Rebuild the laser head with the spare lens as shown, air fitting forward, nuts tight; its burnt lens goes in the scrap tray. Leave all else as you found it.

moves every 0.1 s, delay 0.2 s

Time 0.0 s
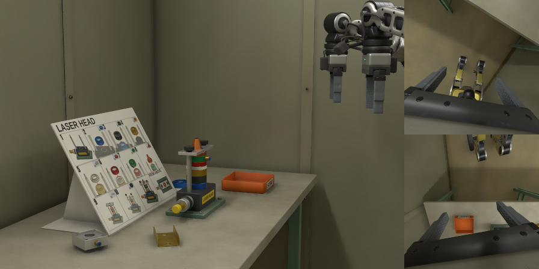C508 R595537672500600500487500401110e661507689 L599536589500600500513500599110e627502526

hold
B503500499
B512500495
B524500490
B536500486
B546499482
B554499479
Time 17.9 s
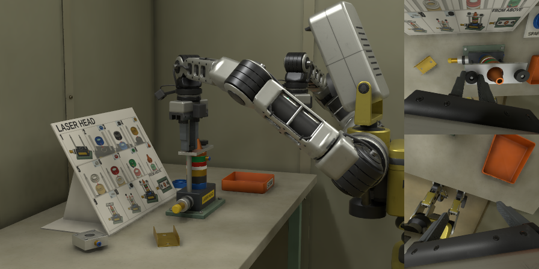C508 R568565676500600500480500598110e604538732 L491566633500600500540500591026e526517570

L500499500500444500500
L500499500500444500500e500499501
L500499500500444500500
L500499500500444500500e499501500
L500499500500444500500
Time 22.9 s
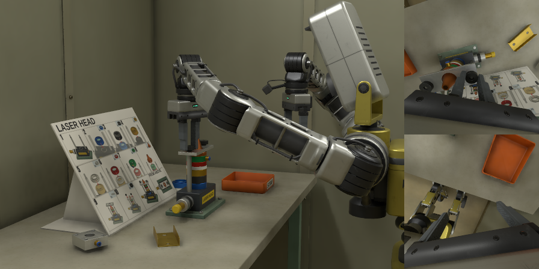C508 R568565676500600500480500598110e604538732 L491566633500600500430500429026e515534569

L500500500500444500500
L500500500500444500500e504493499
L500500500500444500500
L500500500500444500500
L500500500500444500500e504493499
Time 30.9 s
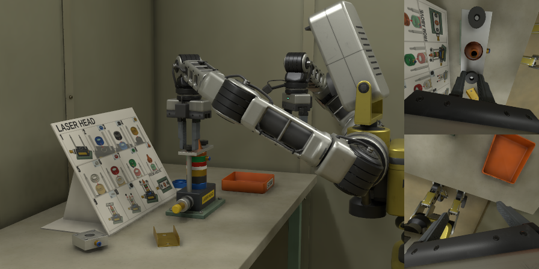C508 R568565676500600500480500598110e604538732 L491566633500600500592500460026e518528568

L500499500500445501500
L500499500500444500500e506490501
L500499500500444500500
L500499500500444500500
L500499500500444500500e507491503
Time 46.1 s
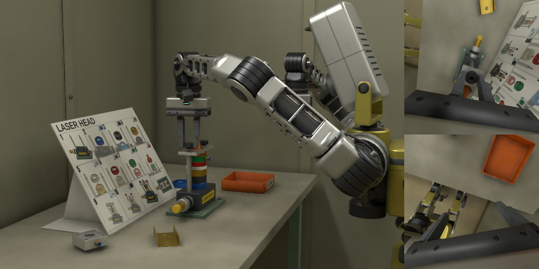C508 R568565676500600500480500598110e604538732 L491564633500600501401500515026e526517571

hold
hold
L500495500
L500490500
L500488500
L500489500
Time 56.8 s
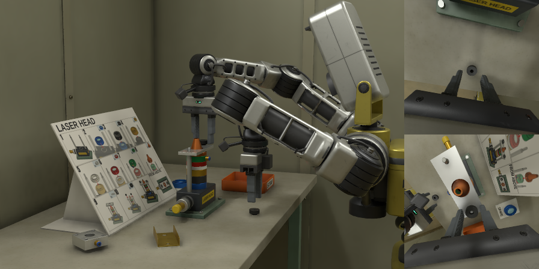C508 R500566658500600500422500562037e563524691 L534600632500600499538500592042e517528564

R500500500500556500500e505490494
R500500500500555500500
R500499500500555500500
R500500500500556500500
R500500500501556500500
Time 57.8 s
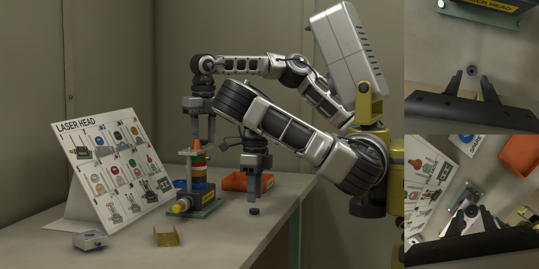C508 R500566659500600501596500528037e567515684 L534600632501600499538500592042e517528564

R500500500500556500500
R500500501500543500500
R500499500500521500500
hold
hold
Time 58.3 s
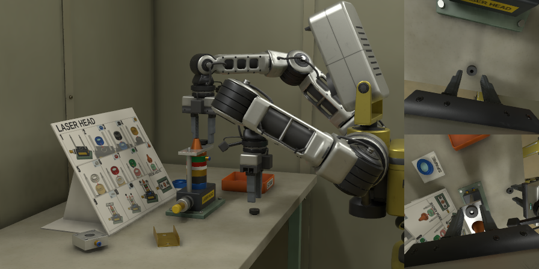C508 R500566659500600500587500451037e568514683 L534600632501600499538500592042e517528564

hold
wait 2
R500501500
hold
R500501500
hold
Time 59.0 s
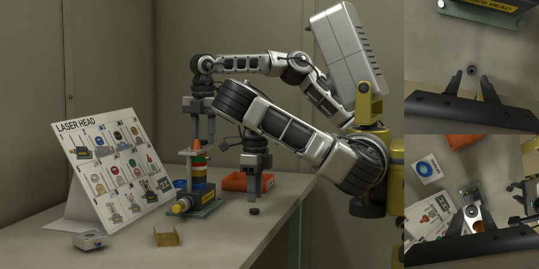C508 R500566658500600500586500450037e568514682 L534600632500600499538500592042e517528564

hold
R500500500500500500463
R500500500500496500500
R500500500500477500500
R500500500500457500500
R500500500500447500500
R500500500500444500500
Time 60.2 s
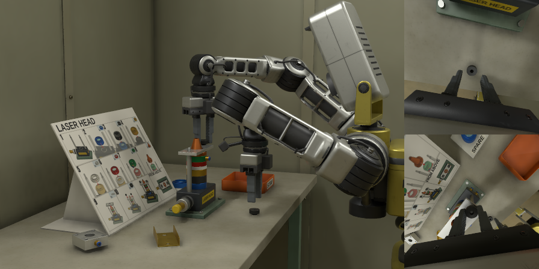C508 R500566658500600500580500559026e565519688 L534600632500600499538500592042e517528564

R500500500500445500500
R500500500500444500500e497506503
R500500500500444500500
R500500499500444500500
R500500499500444500500
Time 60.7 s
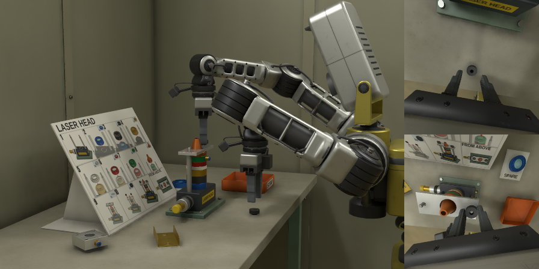C508 R500566659500600500479500598026e563525692 L534601632501600499538500592042e517529564

R500500499500444500500
R500500500500444500500
R500500500500444500500e498505502
R500500499500445500500
R500501499500445500500
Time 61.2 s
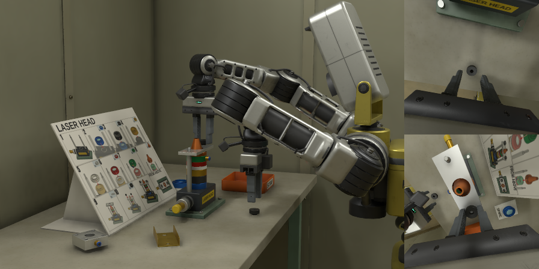C508 R500566659500600500409500541026e561528693 L534600632500600499538500592042e517528564

R500501499500444500500
R500501499500444500500
R500501499500444499500
R500501499500444499500e498504500
R500501499500444500500
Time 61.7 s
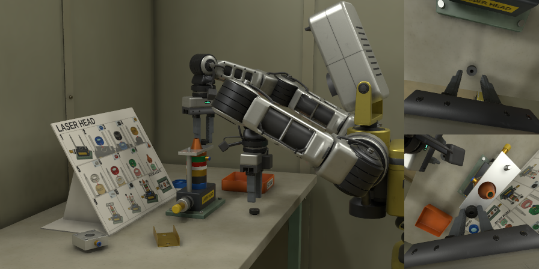C508 R500566659500600500418500442026e560532694 L534600632500600499538500592042e517529564

R500501500500444500500
R500501500500448499500
R500501500500467499500
R500501499500488500500
hold
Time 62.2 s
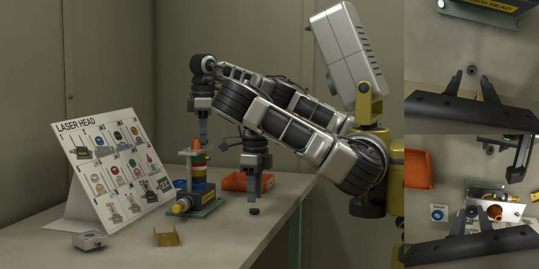C508 R500566658500600500507500400026e558534694 L534600632500600499538500592042e517528564

hold
R500501500500500500511
hold
hold
hold
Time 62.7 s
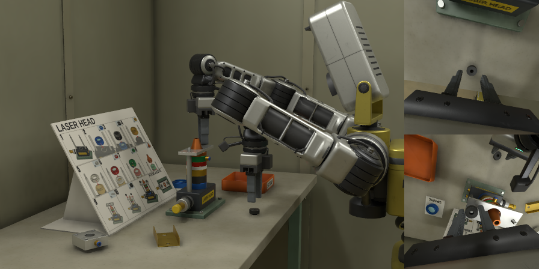C508 R500566658500600500517500402037e558535694 L534601632501600499538500592042e517528564

R500500500500513500500
R500500500500535500500e504492499
R500500500500550500500e507485497
R500499500500555500500
R500499500500556500500
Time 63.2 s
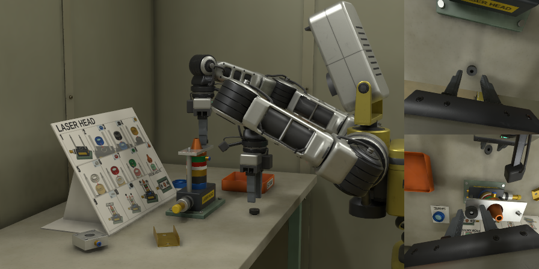C508 R500566658500600500474500404037e560531694 L534601632501600499539500592042e517529564

R500500500500556500500
R500500499500555500500
R500500500500555500500e504491498
R500500500500556500500
R500500500500556500500
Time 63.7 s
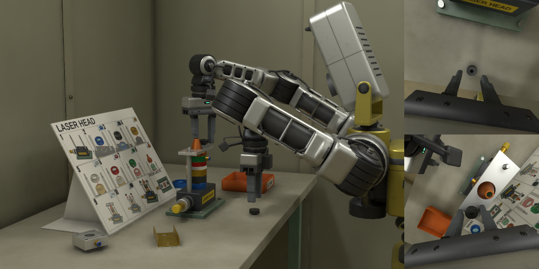C508 R500566658500600500407500464037e561529693 L534600632500600499538500592042e517529564

R500500500500556500500
R500499500500556500500
R500500500500555500500e505491496
R500500500500555500500
R500500500500556500500
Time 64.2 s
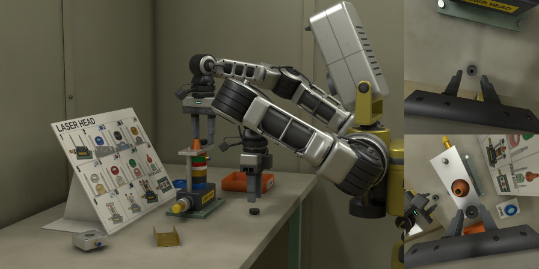C508 R500566658500600500429500570037e563524691 L534601632501600499538500592042e517528564

R500500500501556500500
R500500500501556500500
R500500500500556500500
R500500500500555500500
R500500500500555500500
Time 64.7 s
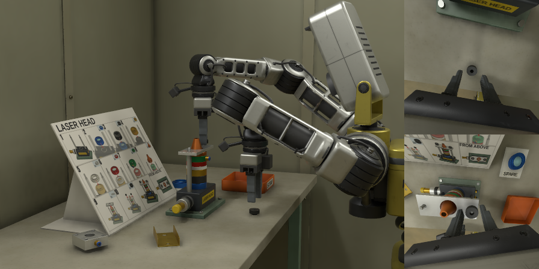C508 R500566658500600500515500599037e565521689 L534600632501600499538500592042e517528564

R500500500500556500500
R500500500500556500500
R500499500500556500500
R500500500500556500500
R500500500500555500500
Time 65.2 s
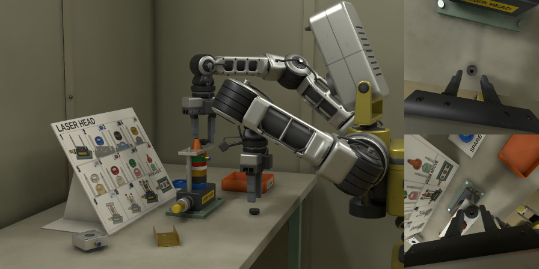C508 R500566658500600500596500527037e567516685 L534600632501600499538500592042e517528564

R500500500500555500500e501497496
R500499500500543500500
R500500500500521499500
hold
R500501500500501500500
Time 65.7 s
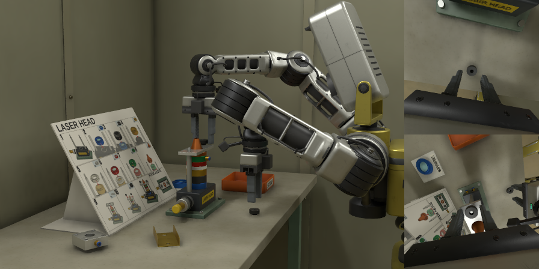C508 R500566658500600500586500450037e568514683 L534600632501600499539500592042e517528564

hold
hold
R500500500500499500463
R500500500500496500500
R500500500500477500500
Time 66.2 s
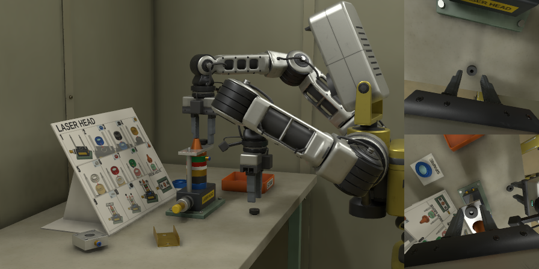C508 R500566658500600500586500449027e568514683 L534600632500600499538500592042e517528564

R500500500500456500500
R500500500500446500500
R500500500500444500500
R500500500500444500500
R500500500500444500500
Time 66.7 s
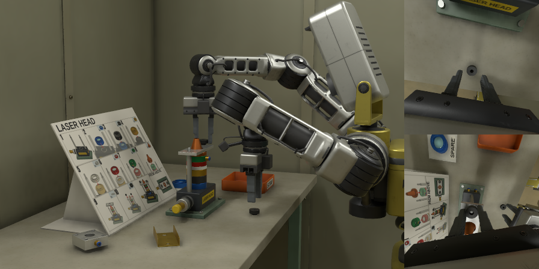C508 R500566658500600500598500522027e566518687 L534600632500600499538500592042e517528564

R500500500500444500500
R500500500500444500500
R500500500500444500500
R500500500500444500500e497506504
R500500500500445500500
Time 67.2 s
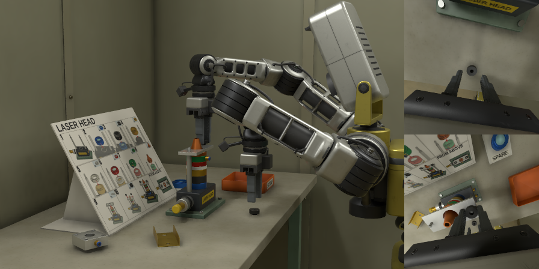C508 R500566658500600500540500592027e564522690 L534600632500600499538500592042e517528564

R500500500499445500500
R500500499499444500500
R500500499500444500500
R500500499500444500500
R500500499499444500500e498505502
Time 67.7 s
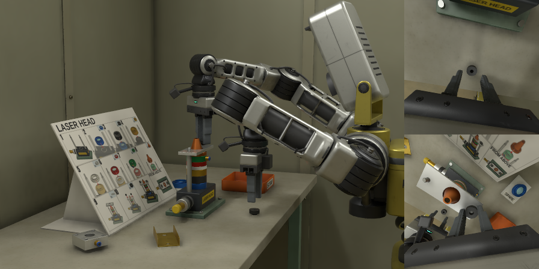C508 R500566659500600500433500574027e562527693 L534600632500600499538500592042e517528564

R500500499499444500500
R500500499500444500500
R500500499500444500500
R500500499500444500500
R500500499500444500500
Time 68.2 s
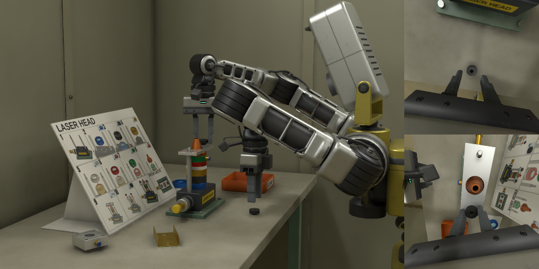C508 R500566659500600500402500480027e560530694 L534600632501600499539500592042e517528564

R500500499500444500500
R500500499500444500500e498503500
R500500499500444500500e501496499
R500500499500444500500
R500500499500448500500
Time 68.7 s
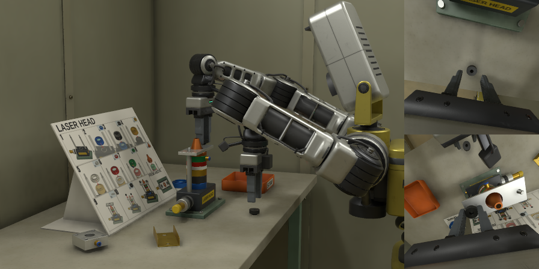C508 R500566659500600500468500405027e559532694 L534600632500600499538500592042e517528564

R501500500500467500500
R500500500500488500500
hold
hold
R500500500500500500510
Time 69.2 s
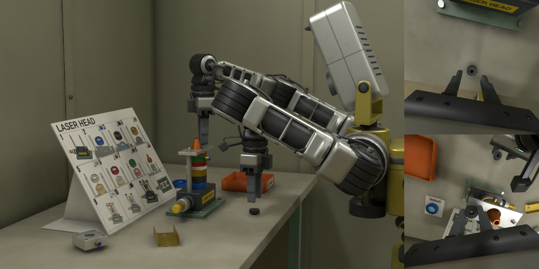C508 R500566658500600500518500402027e559533694 L534600632501600499538500592042e517528564

hold
hold
hold
R500500500500504500500
R500500500500523499500e502495498
R500500500500544499500
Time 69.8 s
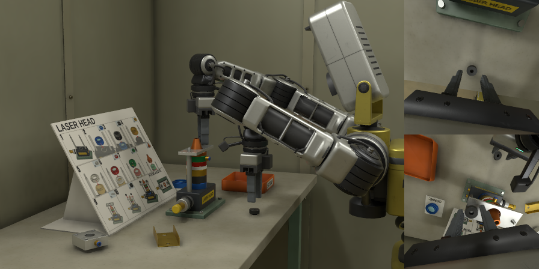C508 R500566658500600500518500402037e559533694 L534600632501600499538500592042e517528564

R500499500500554500500
R500499500500556500500
R500500500500556500500
R500500500500555500500e504492498
R501500500500555500500
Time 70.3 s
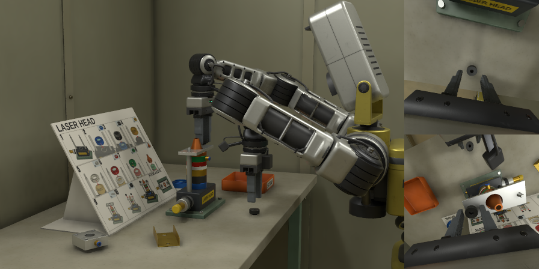C508 R500566658501600500437500422037e560530693 L534600632500600499538500592042e517528564

R500500500500556500500
R500500500500556500500
R500500500500556500500
R500500500501556500500e504491496
R500500500500556500500
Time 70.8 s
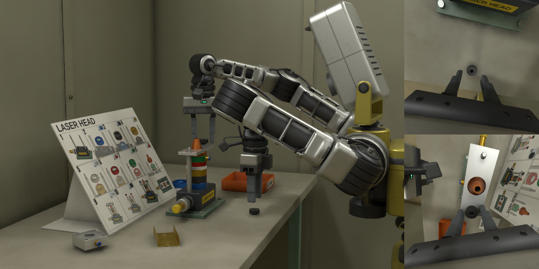C508 R500566658500600500401500514037e562526692 L534600632501600499538500592042e517528564

R500500500500556500500
R500500500500555500500
R500500499500555500500e505491494
R500499500500556500500
R500499500500556500500
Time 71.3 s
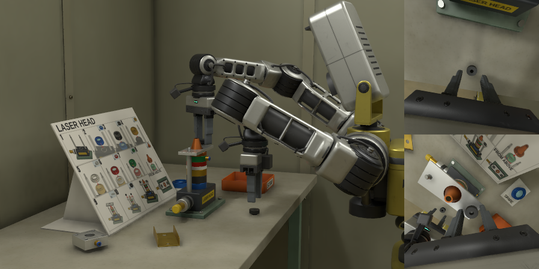C508 R500566658500600500453500588037e563523691 L534600632501600499538500592042e517528564

R500500500500556500500
R500501500500555500500
R500500500500555500500e504490491
R500500500500556500500
R500499500500556500500
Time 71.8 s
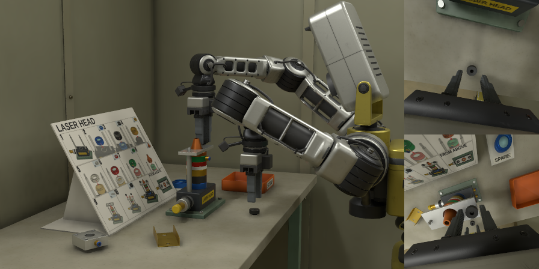C508 R500566658500600500553500585037e566519688 L534600632500600499538500592042e517528564

R500500500500556499500
R500500500500556500500e501496495
R500500500500555500500e500499500
R500500501500551500500
R500500500500533500500e500500499
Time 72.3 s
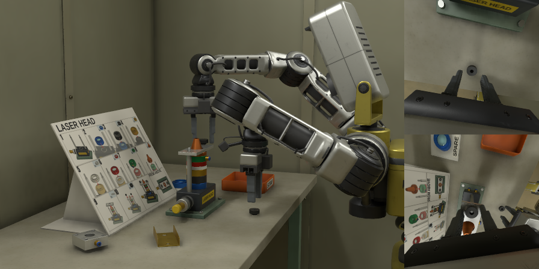C508 R500566658500600500599500487037e568515684 L534600632501600499538500592042e517528564

R500500499500512500500
hold
R500500501
hold
hold
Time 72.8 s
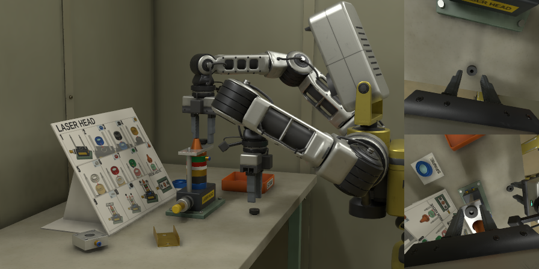C508 R500566658500600500586500450037e568515683 L534600632501600499539500592042e517529564

R500500500500500500463
R500500500500496500500
R500500500500477500500
R500500500500456500500
R500500500500446500500
R500500500500445500500
